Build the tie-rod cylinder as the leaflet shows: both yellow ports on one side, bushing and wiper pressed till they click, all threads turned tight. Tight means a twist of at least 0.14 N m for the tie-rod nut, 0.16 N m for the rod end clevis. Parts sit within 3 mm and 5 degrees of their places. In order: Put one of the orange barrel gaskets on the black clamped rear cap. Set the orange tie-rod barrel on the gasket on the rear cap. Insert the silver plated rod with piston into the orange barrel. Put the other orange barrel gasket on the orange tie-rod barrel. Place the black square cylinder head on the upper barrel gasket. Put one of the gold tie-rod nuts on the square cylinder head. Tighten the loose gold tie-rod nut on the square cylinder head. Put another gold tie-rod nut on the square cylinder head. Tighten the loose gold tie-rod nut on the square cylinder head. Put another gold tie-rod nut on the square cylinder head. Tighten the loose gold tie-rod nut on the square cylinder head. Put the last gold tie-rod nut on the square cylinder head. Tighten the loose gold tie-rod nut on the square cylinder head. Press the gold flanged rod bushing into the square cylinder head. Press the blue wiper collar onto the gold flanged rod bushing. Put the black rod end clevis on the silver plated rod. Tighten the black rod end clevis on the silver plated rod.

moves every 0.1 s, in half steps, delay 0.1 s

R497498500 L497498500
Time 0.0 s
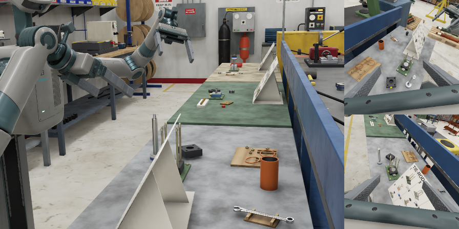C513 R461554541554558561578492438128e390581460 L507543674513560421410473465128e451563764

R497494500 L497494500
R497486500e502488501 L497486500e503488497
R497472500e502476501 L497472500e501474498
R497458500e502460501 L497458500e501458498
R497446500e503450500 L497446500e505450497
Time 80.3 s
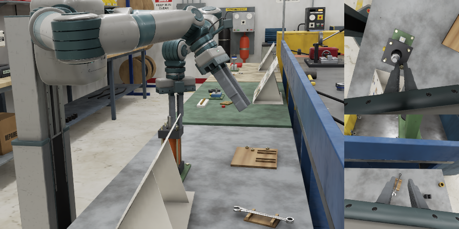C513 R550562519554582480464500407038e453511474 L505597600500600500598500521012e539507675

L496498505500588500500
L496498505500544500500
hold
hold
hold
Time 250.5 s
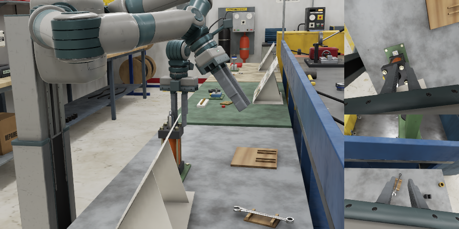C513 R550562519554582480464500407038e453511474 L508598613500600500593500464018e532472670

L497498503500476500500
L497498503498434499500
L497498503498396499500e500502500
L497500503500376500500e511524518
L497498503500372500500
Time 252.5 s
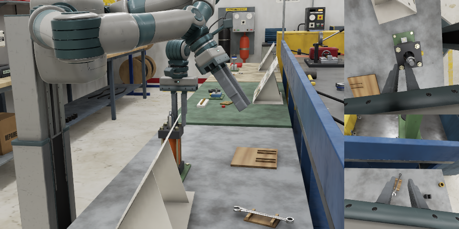C513 R550562519554582480464500407038e453511474 L508598614500600500401500516018e535480676

L497498503500370500500
L497498503498370499500e502506504
L497498503498370499500
L499498502500370500500e502508501
L499498502500370500500
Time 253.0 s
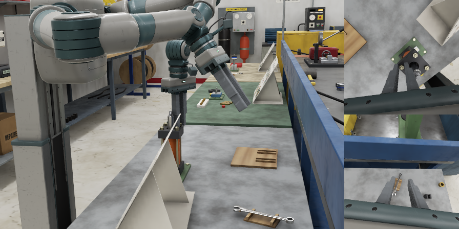C513 R550562519554582480464500407038e453511474 L508598614500600500434500425018e536482677

L499498502500370500500e503508505
L497500503500396500500
L497500503500438500500
hold
hold
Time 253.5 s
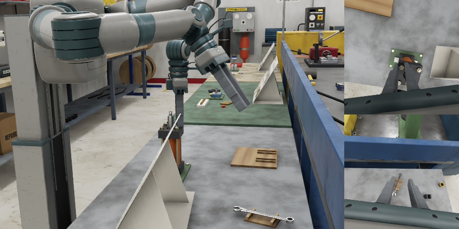C513 R550562519554582480464500407038e453511474 L508599614500600500513500401018e536483678

L499498502498500499482
hold
hold
L497498503500500500500
L497498503500524500500
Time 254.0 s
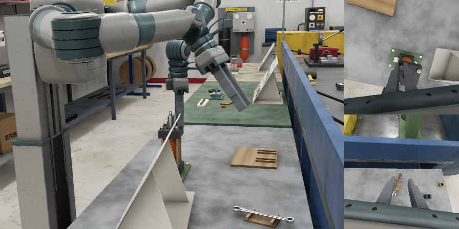C513 R550562519554582480464500407038e453511474 L508599614500600500515500401012e536483678

L497498503500566500500e498496496
L497498503500604500500
L497498503500624500500e497490492
L497498503500628500500
L497498503500630500500
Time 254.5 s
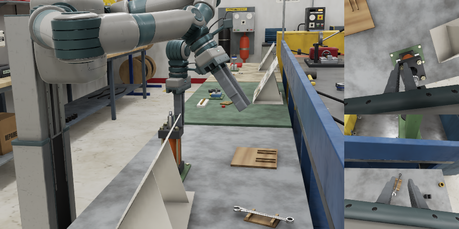C513 R550562519554582480464500407038e453511474 L508599614500600500454500411012e536482677

L497498503500630500500e498494496
L497498503500630500500
L497498503500630500500e497492492
L497498503500630500500
L497498503500630500500e498494496
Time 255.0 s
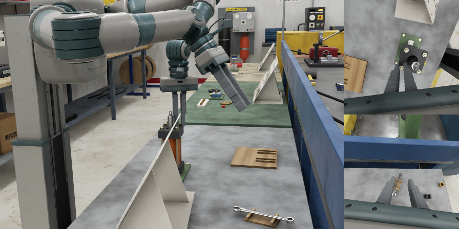C513 R550562519554582480464500407038e453511474 L508599614500600500400500492012e536481676

L497498503500628500500
L497498503500628500500e498494496
L497498503500630500500
L497498503500630500500e498494496
L497498503500630500500
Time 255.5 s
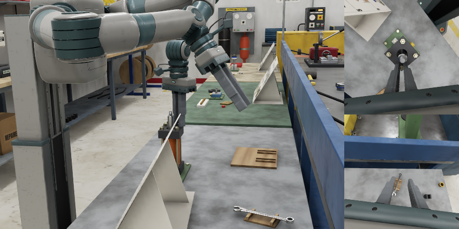C513 R550562519554582480464500407038e453511474 L508599614500600500440500580012e535479675

L497498503500630500500e498494496
L497498503500630500500
L497498503500630500500e498496496
L497498503500628500500
L497498503500630500500e497496492
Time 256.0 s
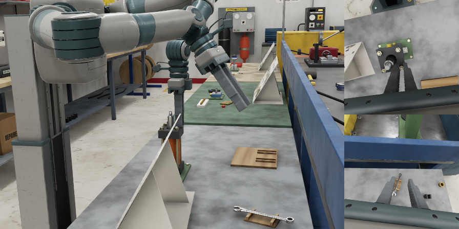C513 R550562519554582480464500407038e453511474 L508599614500600500535500594012e535478674

L497498503500630500500
L497498503500630500500e498494496
L497498503500630500500
L497498503500630500500e498496496
L497498503500628500500
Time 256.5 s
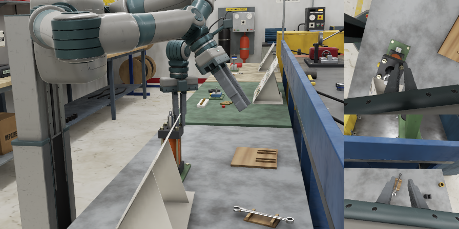C513 R550562519554582480464500407038e453511474 L508599614500600500598500520012e534477673

L497498503500604500500
L497498503500562500500
hold
hold
hold
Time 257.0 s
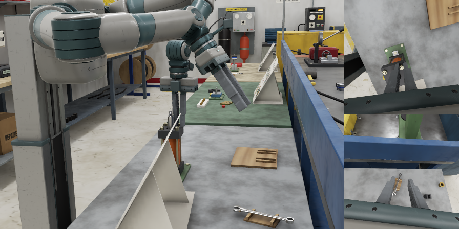C513 R550562519554582480464500407038e453511474 L508599614500600500593500464012e534476673

hold
L497498503500500500510
L497498503500500500506
hold
hold
L500498503498476499500e498500496
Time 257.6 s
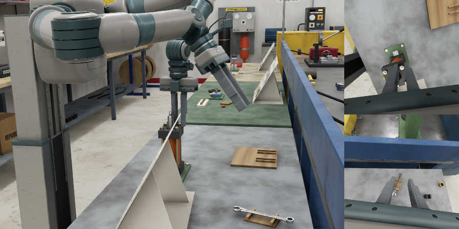C513 R550562519554582480464500407038e453511474 L508599614500600500593500463018e534476673

L499498502498434499500
L499498502500396500500e502504501
L499500502500378500500
L499500502500372500500e502506501
L497500503500370500500
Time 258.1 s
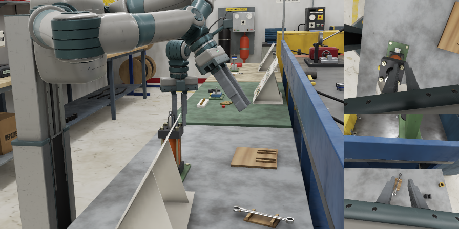C513 R550562519554582480464500407038e453511474 L508599614500600500597500525018e534476673

L497498503500370500500e503506505
L497498503500370500500
L499498502500370500500e503506503
L499500502500370500500
L499500502498370499500e502506501
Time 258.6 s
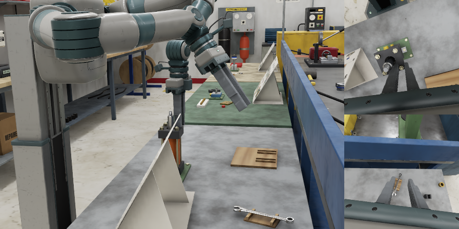C513 R550562519554582480464500407038e453511474 L508599614500600500530500595018e535478674

L499498502498370499500
L497498503498372499500e502504504
L497498503499372502500
L497498503500370500500
L497498503500370500500e503510505
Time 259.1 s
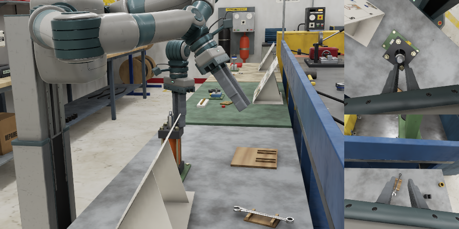C513 R550562519554582480464500407038e453511474 L508599614500600500436500577018e535479675

L499498502500370500500
L499498502500370500500e503506505
L499498502500370500500
L497500503498370499500e503508505
L497500503498372499500
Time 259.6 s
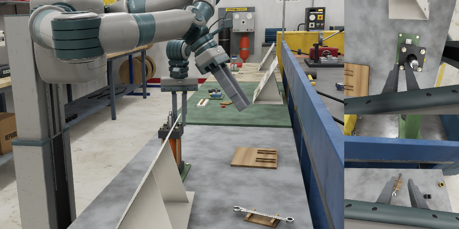C513 R550562519554582480464500407038e453511474 L508599613500600500401500486018e536480676

L497498503500372500500e503508505
L497498503500370500500
L499498502500370500500e502508501
L499500502500370500500
L499500502500370500500
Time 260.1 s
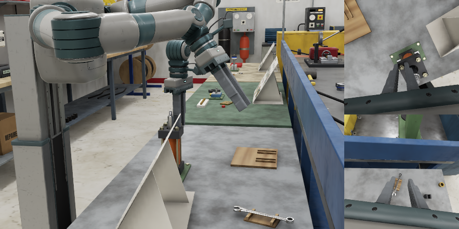C513 R550562519554582480464500407038e453511474 L508599614500600500458500409018e536482677

L497500503500394500500e502510501
L497498503500438500500
hold
hold
L499498502500500500482
